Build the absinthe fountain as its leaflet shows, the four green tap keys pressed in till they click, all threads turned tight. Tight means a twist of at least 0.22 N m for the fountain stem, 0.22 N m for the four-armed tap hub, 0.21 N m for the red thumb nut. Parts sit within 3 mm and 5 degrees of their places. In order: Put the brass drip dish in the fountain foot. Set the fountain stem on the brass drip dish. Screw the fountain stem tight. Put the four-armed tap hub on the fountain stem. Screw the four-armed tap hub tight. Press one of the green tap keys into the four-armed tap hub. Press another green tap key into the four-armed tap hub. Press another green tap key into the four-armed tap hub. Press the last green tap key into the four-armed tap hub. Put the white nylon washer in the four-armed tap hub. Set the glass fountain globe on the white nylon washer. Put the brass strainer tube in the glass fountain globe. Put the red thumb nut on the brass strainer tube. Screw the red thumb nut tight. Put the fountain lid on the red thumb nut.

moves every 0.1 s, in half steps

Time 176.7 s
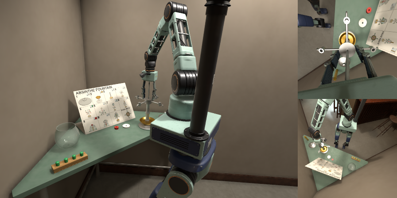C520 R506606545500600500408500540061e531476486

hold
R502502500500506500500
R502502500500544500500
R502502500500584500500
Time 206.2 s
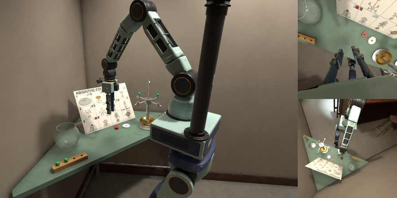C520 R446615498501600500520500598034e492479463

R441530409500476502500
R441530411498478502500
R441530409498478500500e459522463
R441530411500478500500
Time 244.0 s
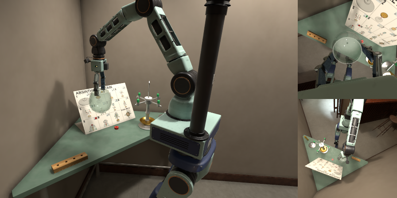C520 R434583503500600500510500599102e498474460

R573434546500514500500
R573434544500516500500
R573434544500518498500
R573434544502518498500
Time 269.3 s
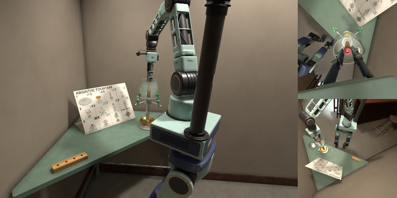C520 R506575545500600500485500599029e529467469

R502502500500608500500
R502502500500608500500
R502502500500606502500
R502502498500604502500
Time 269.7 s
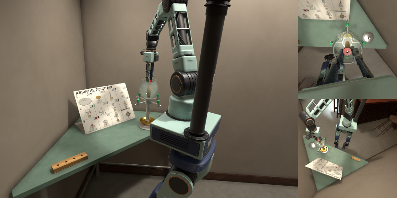C520 R506575545500600500560500580029e526467468

R500502498500604500500
R500502498498606500500
R500502498498604500500
R500502498498606500500
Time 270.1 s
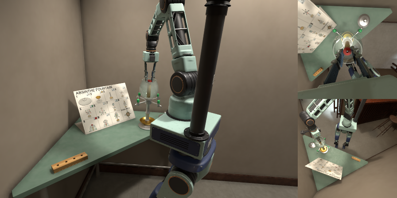C520 R506575545500600500599500513029e523467467

R500502498498606502500
R500502498498604502500
R500502498498604502500
R498502498500606502500
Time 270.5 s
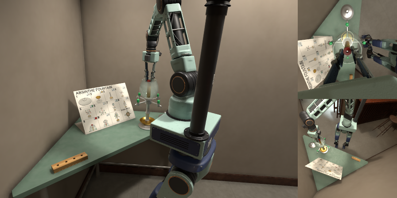C520 R506575545500600500579500439029e519468466

R498502498500604502500
R498502498500606502500
R498502498500604502500
R498502498500604502500
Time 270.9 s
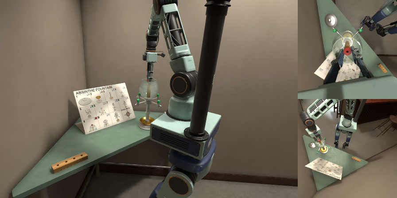C520 R506575545500600500513500401029e515469465

R498502500500606502500
R498502500500606502500
R498502500500600500500e468510494
R498502500500562500500
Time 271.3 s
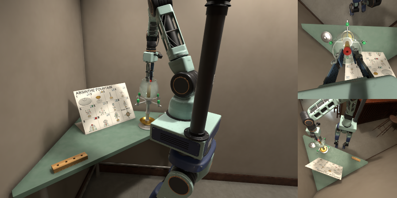C520 R506575545500600500443500418029e510470464

hold
hold
hold
R498502500500500500513
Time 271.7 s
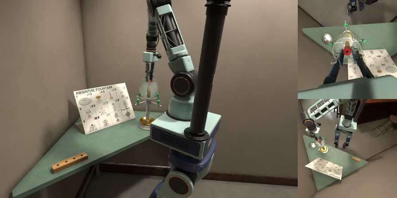C520 R506575545500600500440500420028e509470464

hold
hold
hold
R500498500
hold
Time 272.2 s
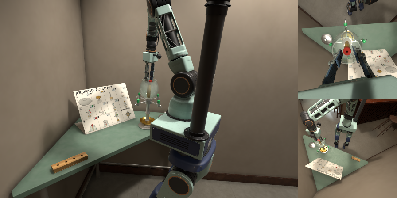C520 R506575545500600500440500420042e509471464

R500500500500476500500
R500500500500436500500
R502500500500408500500
R502500500500398500500
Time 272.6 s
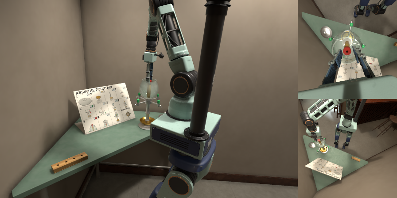C520 R506575545500600500477500403042e512470465

R500500500500396500500
R500500500500398500500
R500500500500396500500
R502500500500396500500
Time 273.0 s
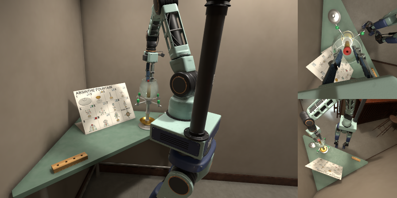C520 R506575545500600500543500410042e517468466

R500500502502396500500
R500500502502396500500
R500500500500398500500
R500500498500396498500
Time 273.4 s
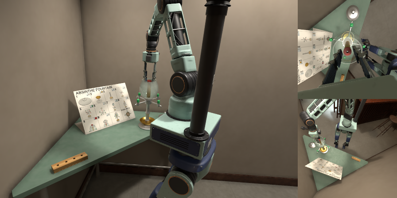C520 R506575545500600500597500476042e521468467

R502500500500396498500
R502500500500396500500
R502500500500396500500
R500500500500396500500
